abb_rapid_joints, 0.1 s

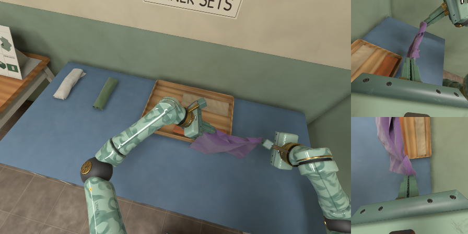R joints 70 22 -41 113 94 -134 10, 556 -96 283, 57 20 -80, 80 7 59, 2. L joints 77 44 -54 95 127 -75 -15, 562 106 283, 18 -80 -57, -98 -21 -1, 2. Torso joints 289. Base. Camera 215 200 874, 53 8 -85, 22 -97 5
T_ROB_R: MoveAbsJ [70.1,21.8,-41.2,113.4,93.7,-134.3,9.8], vmax, fine, tool0;
T_ROB_R: g_MoveTo 2.2;
T_ROB_L: MoveAbsJ [76.7,43.8,-54.3,95.2,126.6,-75.3,-15.4], vmax, fine, tool0;
T_ROB_L: g_MoveTo 1.8;
Set_torso [288.6];
Set_base [0.0,0.0,0.0];

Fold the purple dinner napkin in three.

T_ROB_R: MoveAbsJ [69.2,19.9,-41.4,110.1,92.2,-134.2,8.0], vmax, fine, tool0;
T_ROB_R: g_MoveTo 4.2;
T_ROB_L: MoveAbsJ [75.9,41.9,-54.6,92.4,126.4,-75.9,-18.2], vmax, fine, tool0;
T_ROB_L: g_MoveTo 0.0;
Set_base [0.2,-0.1,0.0];
